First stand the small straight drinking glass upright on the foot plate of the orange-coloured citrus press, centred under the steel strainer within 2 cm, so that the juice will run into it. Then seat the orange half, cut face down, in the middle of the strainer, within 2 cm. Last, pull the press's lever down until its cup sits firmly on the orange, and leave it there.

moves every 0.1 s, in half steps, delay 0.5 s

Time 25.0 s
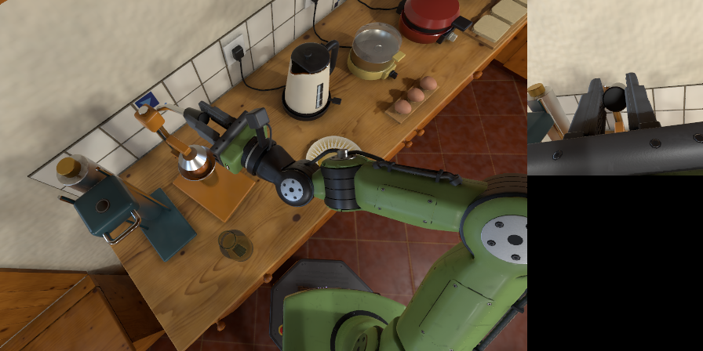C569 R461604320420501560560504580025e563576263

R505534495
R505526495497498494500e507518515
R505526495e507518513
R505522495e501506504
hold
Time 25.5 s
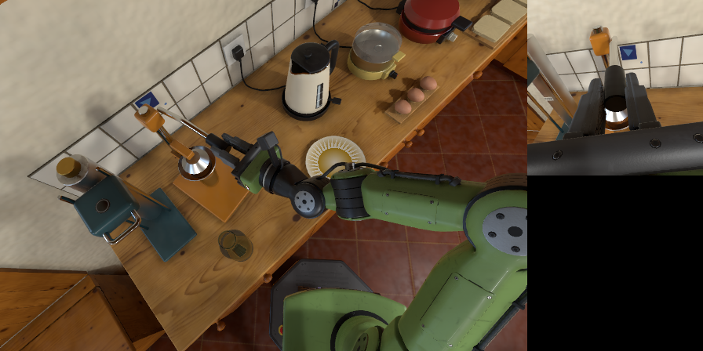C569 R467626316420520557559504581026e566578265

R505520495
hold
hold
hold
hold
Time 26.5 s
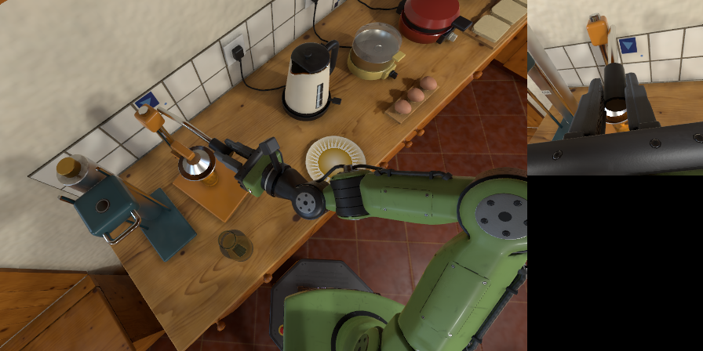C569 R467630316420521556558505581025e567583269

R504500497
R503496495
R510482490
R521476484
R532466476
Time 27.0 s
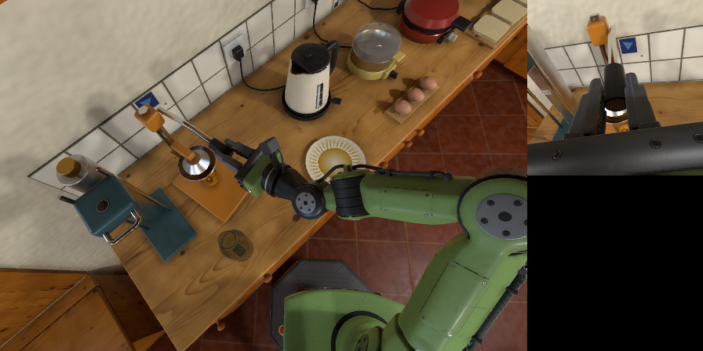C569 R467630316420520556558505581025e567583269

R539454470
R541444470
R538438473
R532438476
R526442479
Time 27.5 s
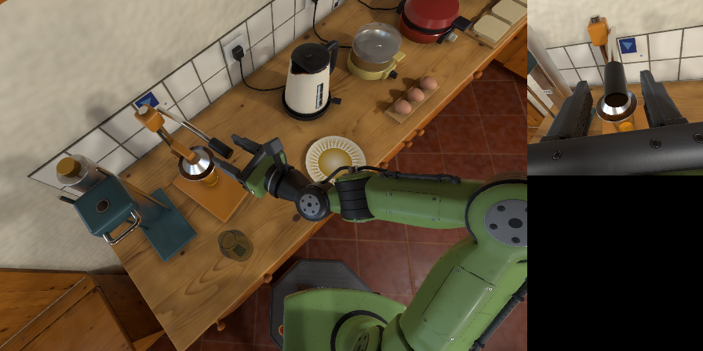C569 R469628314420521556558505581055e569580265

R519452484e504480446
R512466490e504490467
R507482495e501496484
Re499498496
hold
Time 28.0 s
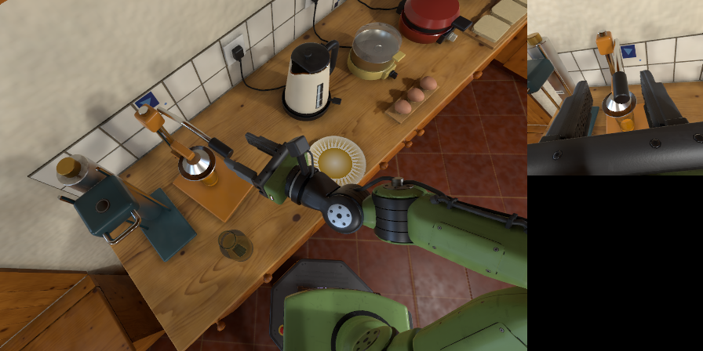C569 R479614307420521556558505581055e572567244

hold
hold
hold
hold
hold
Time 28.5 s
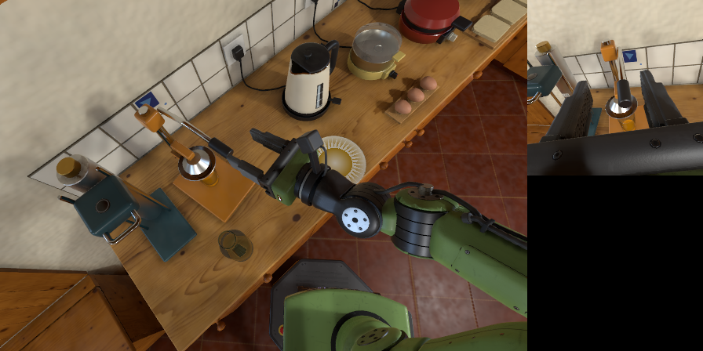C569 R482607305420521556558505581055e572564235

hold
hold
hold
hold
hold
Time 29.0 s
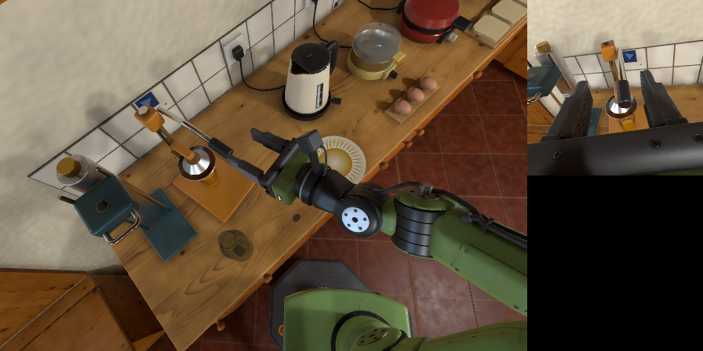C569 R482607305420521556558505581055e572564236

hold
hold
hold
hold
hold
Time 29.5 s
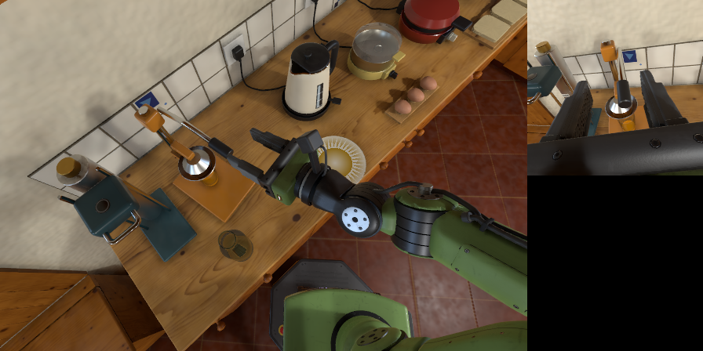C569 R482607305420521556558505581055e572564236

hold
hold
hold
hold
hold
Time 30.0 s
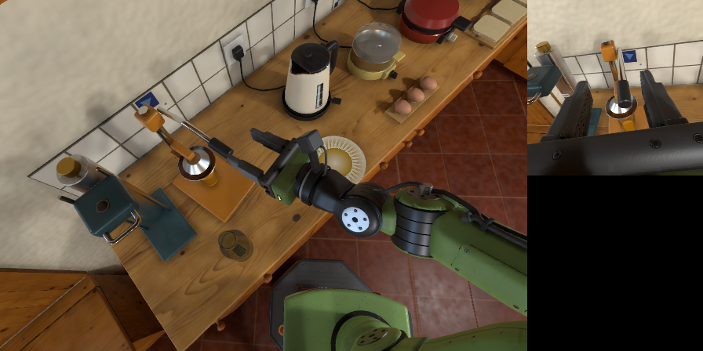C569 R482607305420521556558505581055e572564236

done
